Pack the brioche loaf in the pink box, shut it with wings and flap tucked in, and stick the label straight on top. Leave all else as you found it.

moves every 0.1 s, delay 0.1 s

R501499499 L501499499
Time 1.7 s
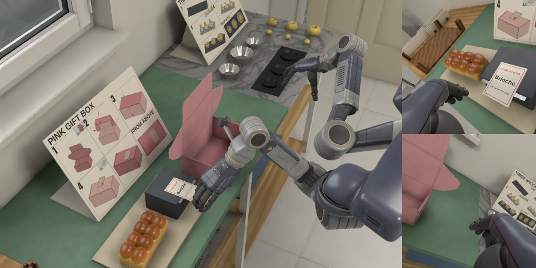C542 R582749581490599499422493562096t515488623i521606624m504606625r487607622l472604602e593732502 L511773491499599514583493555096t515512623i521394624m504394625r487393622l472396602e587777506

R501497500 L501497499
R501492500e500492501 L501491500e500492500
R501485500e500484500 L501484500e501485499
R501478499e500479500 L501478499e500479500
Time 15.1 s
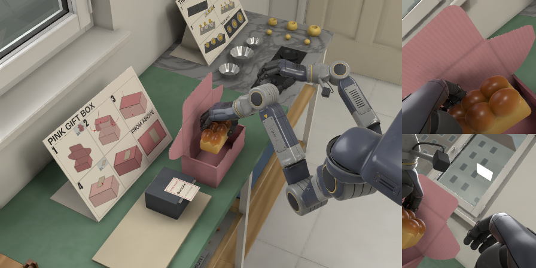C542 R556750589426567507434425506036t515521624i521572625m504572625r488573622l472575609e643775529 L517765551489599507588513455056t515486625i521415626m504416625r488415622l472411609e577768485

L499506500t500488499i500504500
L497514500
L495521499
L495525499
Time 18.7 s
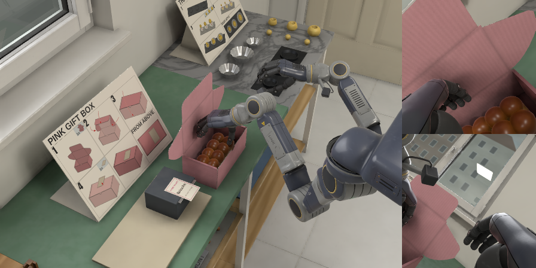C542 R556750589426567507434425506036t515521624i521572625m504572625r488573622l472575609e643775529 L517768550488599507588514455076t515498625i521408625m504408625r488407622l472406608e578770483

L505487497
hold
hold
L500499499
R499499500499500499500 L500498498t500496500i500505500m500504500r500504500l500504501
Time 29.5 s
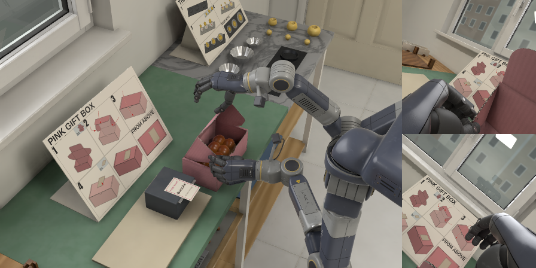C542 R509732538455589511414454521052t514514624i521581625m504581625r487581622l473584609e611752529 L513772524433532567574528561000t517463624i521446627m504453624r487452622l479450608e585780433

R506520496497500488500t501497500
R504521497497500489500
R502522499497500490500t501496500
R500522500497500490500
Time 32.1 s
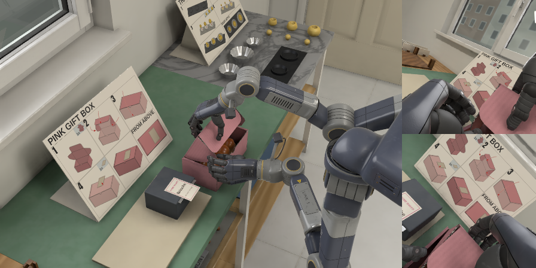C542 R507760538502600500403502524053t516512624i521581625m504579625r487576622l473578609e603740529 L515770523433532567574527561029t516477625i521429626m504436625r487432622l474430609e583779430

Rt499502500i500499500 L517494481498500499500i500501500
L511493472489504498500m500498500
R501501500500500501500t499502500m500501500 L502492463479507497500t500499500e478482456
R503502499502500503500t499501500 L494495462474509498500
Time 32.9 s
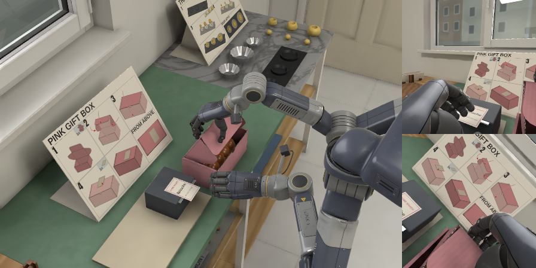C542 R509762537491599505403490524055t515510624i521581625m504580625r487576622l473578609e610751528 L516769499443562553581553526033t515477625i521429626m504429625r487428622l473427609e569763400

R509509496506500513500 L489509490476512515500e480473479
R509509496506500513500t500503500 L489511491476512514500e481473482
R509510496506500513500t500502500i500499500m500501500 L489511492477511513500e481473485
R509511496506500513500t500501500 L492508493481509511500
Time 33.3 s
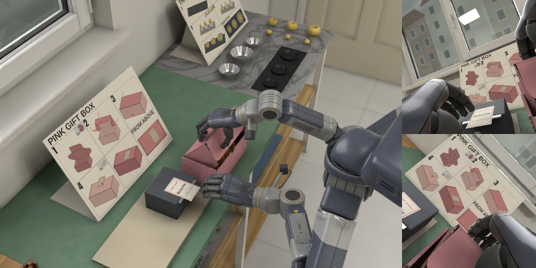C542 R512766536470594515408467523054t516512625i521581625m504580625r487576622l473578609e621763526 L510775494437567538567572483033t515477625i521429626m504429625r487428622l473427609e560751391

R508510497506500513500 L495506495487507508500
R508510497506500513500t499501500i500499500 L498504497493504504500
R507510497506500512500
R506509498505500510500 L501499500
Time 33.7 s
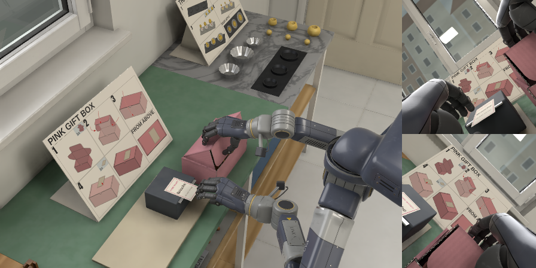C542 R514770535455587522415451520054t515512625i521581625m504580625r487576622l473578609e633771523 L508777492434567534560574469033t515477625i521429626m504429625r487428622l473427609e557746389

R504506498504500508500
R503503499
hold
Ri500499500
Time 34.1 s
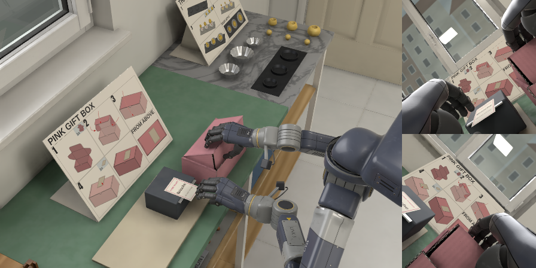C542 R515772534448581526420443517053t515513624i521582626m504580625r487576622l473578609e637773522 L508777492434567534560574470033t515477625i521429626m504429625r487428622l473427609e557746389

Rt500499500
R501500500499500500500i500499500 L501500500500500501500t500495500i500505500m500504501r500504500l500504500
R502499500497500497500t500499500 L497503503501499502500t500494500i500506500r500505500l500505500
R504499500494499494500i500501500m500501500r500501500l500501500 L493506506502499503500t500494500i500506500m500505500r500505500l500505500
R505498500491499491500t500497500i500502500m500503500r500503500l500503500 L489508508502499504500t500495500i500506500m500506500r500505500l500505500
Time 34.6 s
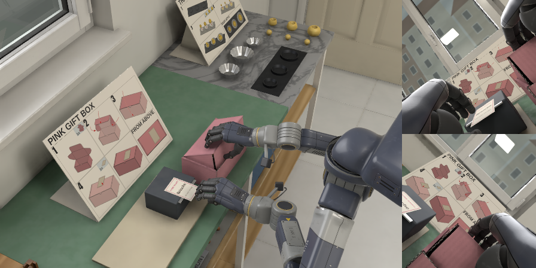C542 R516772534451585522417447519055t515512624i521584626m504581625r487576622l473578609e635772523 L506778493432565534558576471023t515471625i521435626m504434626r487433622l473432609e558749391

R506498499489499488500t500496500i500502500m500504500r500504500l500504500 L487508509502499504500t500495500i500506500m500506500r500505500l500504500
R506500498490499486500i500501500 L486505509501499503500t500495500i500507500m500506500r500505500l500504500e494509511
R507503497492500485500t500498500 L486502507t500495500i500507500m500506500r500505500l500504500
R507507496495500486500 L489500505t500495500i500507500m500506500r500505500l500504500
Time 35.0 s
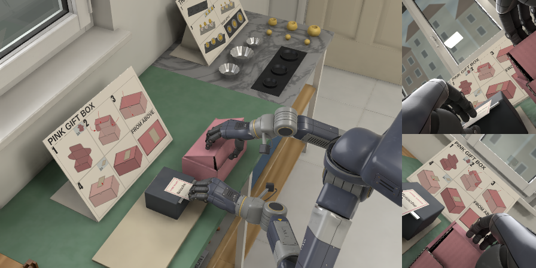C542 R519773533472596508408471525063t515509624i521588625m504586625r487580622l473582609e628768525 L499781497429562534556579473007t515465625i521444626m504442626r487440622l473438609e556753395

R506511496497500488500i500498500 L493500504t500494499i500507499m500506499r500505500l500504500
R504512497498500493500 Lt500494499i500504499m500506499r500505500l500504500
R502511499499500497500 Lt501493498i500504499m500501499r500509500l500510500
R502509499i500499500m500498500 Lt501490497i500504498m500501499
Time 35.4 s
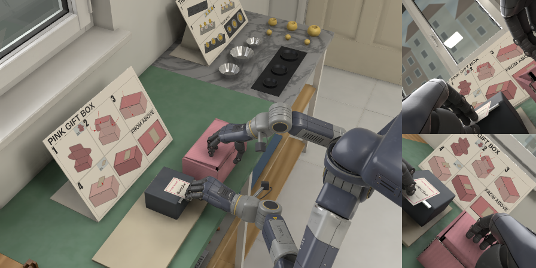C542 R521778532481598505405480526063t515508624i521586625m504586625r487580622l473582609e626767525 L498781498429562534555579473003t515464625i521447626m504446626r487447622l472444609e555753396

R501506500
R501503500m500497500 Lt501490497i500505498m500502499
Lt501489497i500506498m500503499r501503499l500501500
Lt501489496i499507498
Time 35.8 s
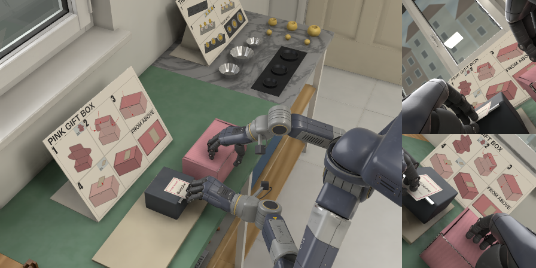C542 R521779532481598505405480526062t515508624i521585625m504586625r487580622l473582609e626767525 L498781498429561534555579473001t515463625i521448625m504446625r487450622l472450609e555753396

Lt501487496
R501500500t500504500i500496500m501495500r500495500l500494500 Lt501486495i499508497m500503498
R501494500t500512500i500488500m500488500r500488500 L500500500
R501488501t500512500i500488500r500492500l500494500 L500499500
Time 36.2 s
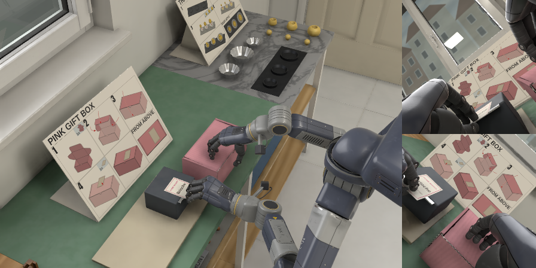C542 R521778531481598505405480526052t515513625i521580626m504581625r487575622l473577609e626767525 L498780498429561534555579473000t515462624i521448626m504447624r487450622l472450609e555753396

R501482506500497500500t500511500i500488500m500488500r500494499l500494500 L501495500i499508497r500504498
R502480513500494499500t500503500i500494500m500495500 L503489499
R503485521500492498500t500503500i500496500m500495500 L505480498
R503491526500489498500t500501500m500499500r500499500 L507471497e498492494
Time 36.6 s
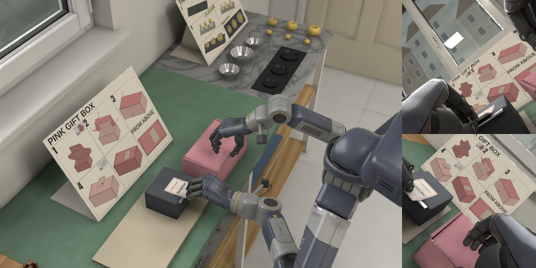C542 R521772537483598504403482518032t515522625i521569626m504570625r487569621l473571609e623764529 L498776498429562534555579473000t515459623i520449625m504447624r487453621l472450609e556753395

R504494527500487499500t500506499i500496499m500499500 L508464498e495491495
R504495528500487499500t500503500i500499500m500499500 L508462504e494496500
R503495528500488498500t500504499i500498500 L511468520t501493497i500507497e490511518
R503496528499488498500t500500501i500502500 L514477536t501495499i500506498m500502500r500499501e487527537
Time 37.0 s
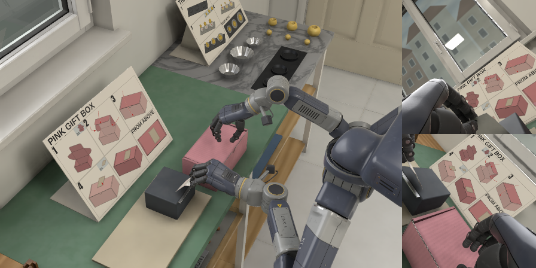C542 R522769549485599501401485499026t515526624i521566625m504568625r487568621l473571609e622760536 L502761501429562534556579473000t515459623i520449625m504447624r487454620l472450609e553752397

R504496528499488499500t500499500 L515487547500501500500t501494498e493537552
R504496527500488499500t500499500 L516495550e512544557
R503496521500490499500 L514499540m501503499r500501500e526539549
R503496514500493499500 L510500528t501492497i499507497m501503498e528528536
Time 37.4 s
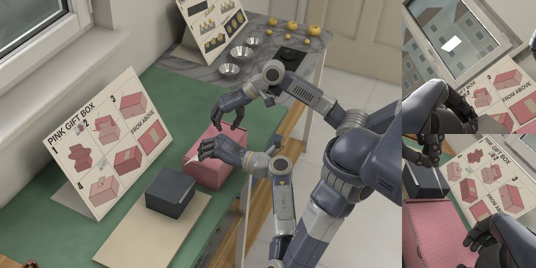C542 R523768560487599498403487482027t515526624i521568625m504568625r487568621l473571609e619754543 L507758521430562535556578472000t515459623i521449625m504447625r487453621l472450609e556769419

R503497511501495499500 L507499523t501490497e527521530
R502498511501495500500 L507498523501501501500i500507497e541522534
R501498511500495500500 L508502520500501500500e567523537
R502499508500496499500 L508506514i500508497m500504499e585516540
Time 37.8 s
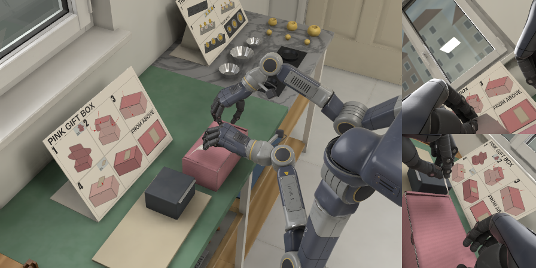C542 R524768565488599497404488474027t515526624i521568625m504568625r487568621l473571609e618750547 L510758531430562535556578472000t515459624i521449625m504447625r487454621l472450609e576779434

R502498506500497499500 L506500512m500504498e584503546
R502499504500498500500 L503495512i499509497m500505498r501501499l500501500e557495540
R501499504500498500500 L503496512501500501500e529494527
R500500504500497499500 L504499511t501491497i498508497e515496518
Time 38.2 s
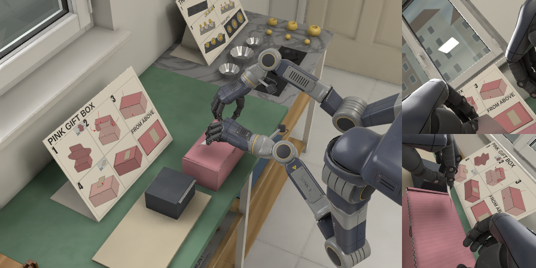C542 R524767567489599497405489470027t515526624i521568625m504568625r487568621l473571609e617748548 L512758536430562535555578472000t515459624i522450626m504447625r488455620l472451609e602779450

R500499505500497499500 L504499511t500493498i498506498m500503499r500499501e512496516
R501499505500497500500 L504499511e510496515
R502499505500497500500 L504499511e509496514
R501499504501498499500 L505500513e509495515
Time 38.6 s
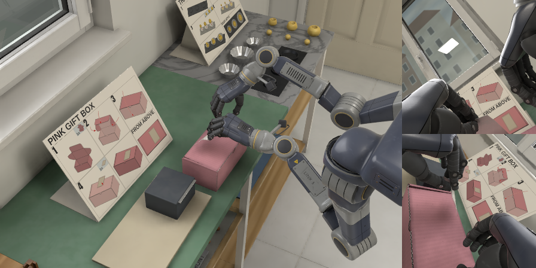C542 R524767570491599496407490465027t515526624i521568625m504568625r487568621l473571609e616745550 L513758542430562535555579472000t514460624i520450625m504448625r488454621l472451609e606777457

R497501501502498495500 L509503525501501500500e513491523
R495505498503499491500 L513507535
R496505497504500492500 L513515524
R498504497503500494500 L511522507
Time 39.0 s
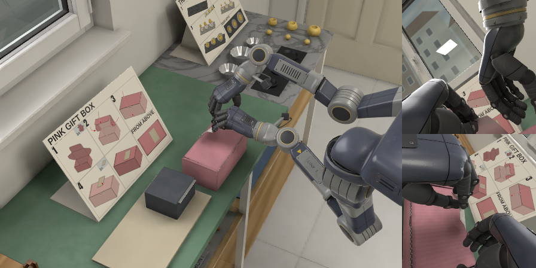C542 R523769570501600500407501464027t515526624i521568625m504568625r487568621l473571609e612739550 L517761553430562536555579472000t514460624i520450625m504448625r488454621l472451609e610774465

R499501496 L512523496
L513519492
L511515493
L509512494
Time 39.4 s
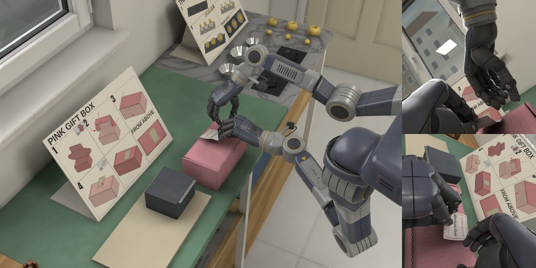C542 R522769569503600501407503464027t515526624i521568625m504568625r487568621l473571609e611737550 L522770551430561537555579472000t514460624i520450625m504448625r488454621l472451609e605778455

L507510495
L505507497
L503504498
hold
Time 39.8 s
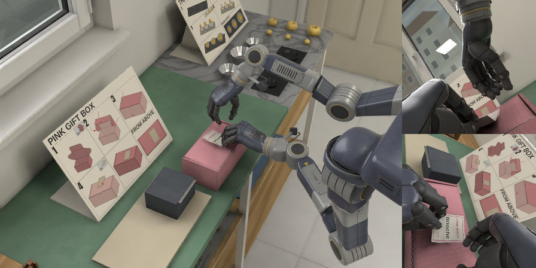C542 R522770569503600501407503464027t515526624i521568625m504568625r487568621l473571609e611737550 L524774550430561536555579472000t514460624i520450625m504448625r488454621l472451609e602779451

hold
hold
L499494501t501496499i500503499m500502499
L496489502t501500500i500499500m500501500e512496513
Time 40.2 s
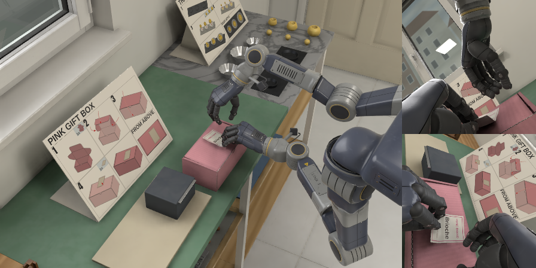C542 R522770569503600501407503464027t515526624i521568625m504568625r487568621l473571609e611737550 L524773550430562536555579472000t514460624i521450626m504448625r488454621l472451609e603778452

L495488502501499499500t500502500i500498500m500498500r500498500l500498500
L495488502503497499500t500503500i500497501m500497500r500497500l500497500
L496492501505495498500t500503500i500492502m500495500r500495500l500496500
L498498499506495497500t500507500i500487501m500493500r500492500l500489500
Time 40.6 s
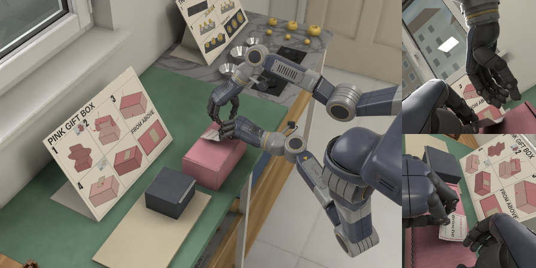C542 R522770570503600501407503464027t515526624i521568625m504568625r487568621l473571609e611737550 L522769551430562536558578478002t514464624i520448626m504444625r488450621l472448609e608776458

L502504497505496497500t500508500i500488501r500488500
L505508495504497498500t501507499i500494498
R498501494 L507509496l500495500
R495503489 L506507496t501502500r499498500l500497500
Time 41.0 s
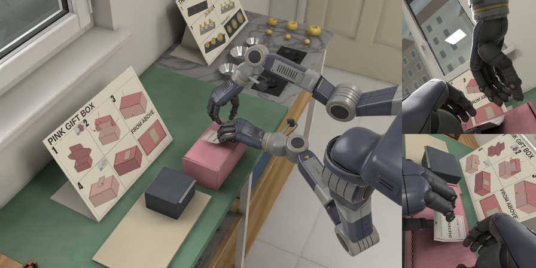C542 R522770569503600501407503464027t515526624i521568625m504568625r487568621l473571609e611737550 L523771550430562536561578485018t515472624i520439625m504439625r488439621l472438609e607777456

R492505484
R491506482 L501501499i501500500
R493508484501500499500 Lt500499500
R495510488 Lt500498500
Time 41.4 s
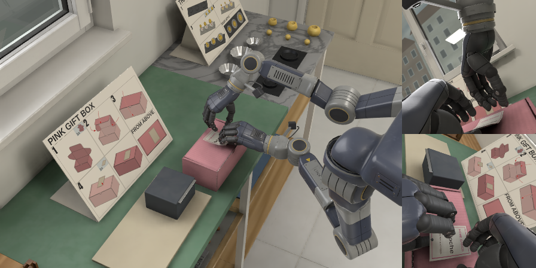C542 R518773562504600502407504464027t515526624i521568625m504568625r487568621l473571609e609738547 L524773550430562536561578485019t515473624i521438625m504439625r487438621l472436609e606777455

R498511493500500500500 Lt500498500
R500511497 Lt500498500
R501509499
R502509500i500501501 Lt499499500
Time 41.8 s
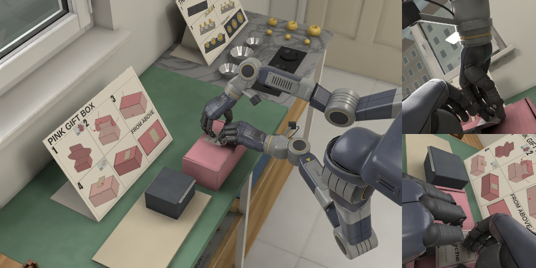C542 R517776560503600501407503464026t515526624i521567625m504567625r487568621l473571609e609739545 L524772550430562536561578485017t515470624i521438625m504439625r487438621l472436609e606777455

Lt499499500
Rm500501501
Ri500503501 L501500499
Rm500502501 L502500498
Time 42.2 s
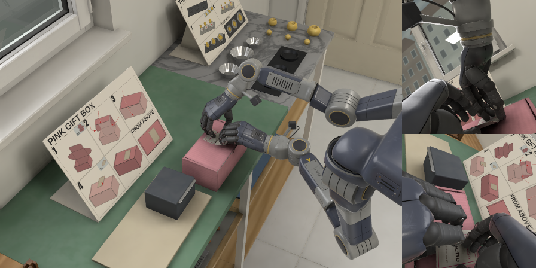C542 R517776560502600501407503464025t515526624i521566625m504566624r487568621l473571609e609739545 L524773549430562536561578485016t515470624i521438625m504439625r487438621l472436609e606777455

Ri500504501 L503499498
Rm500503502 L504499498
Ri500505501 L504498498t499499500
R503508500m500504502 L505498498
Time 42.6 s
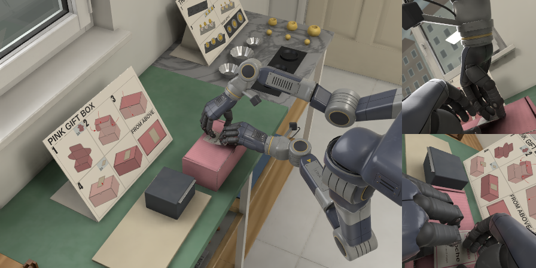C542 R517776560502600501407503464025t515526624i521566625m504566624r487568621l473571609e609739545 L525773549430562536561578485016t515469624i521438625m504439625r487438621l472436609e605778454

Ri500506502 L505498498
L505498498t499500500
Rt501500501i500507502m500505503 L505498498
L505497498
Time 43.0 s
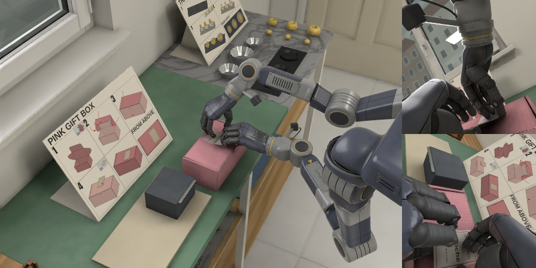C542 R517776560502600501407503464026t515525625i521566625m504567625r487568621l473571609e609739545 L526773548430562536561578485015t515469625i521438625m504439625r487438621l472436609e605778453

L504498498t500499500
Rt500500499i500507501m500505502 L502500498
L502501498e495502497
L503500498e492502496
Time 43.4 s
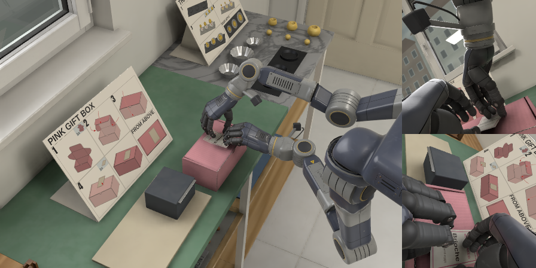C542 R517776560502600501407502464026t516526624i521567625m504567625r487568621l473571609e609739545 L527772548430562536561578485014t515468625i521438625m504439625r487438621l472436609e604778452

Ri500507501 L504499497e492502495
Ri500507501 L505499497e492502494
Ri500508501 L507500496e490502493
L508500495e489502492
